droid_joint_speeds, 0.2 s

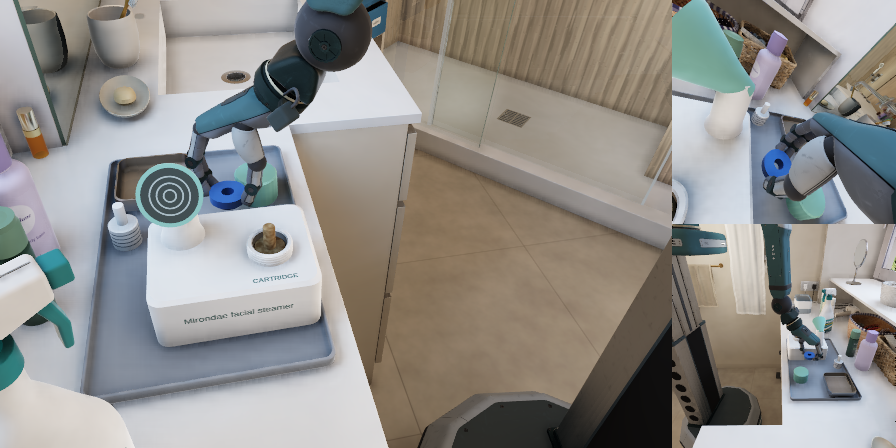R joints 17 81 94 -33 14, 574 -129 923, 7 13 -99, 88 -47 0, 38, tips 15 20 124, 24 73 125, 6 72 125. Torso joints 976. Base. Camera 498 416 1344, -8 -75 -66, -100 7 4

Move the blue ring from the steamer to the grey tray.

[0.03, 0.44, -0.48, 0.03, -0.02, 0.76, 0.000, 0.000, 0.000, 0.000, 0.000, 0.000, 0.000, 0.000, 0.000, 0.000, 0.000, 0.000, 0.00]
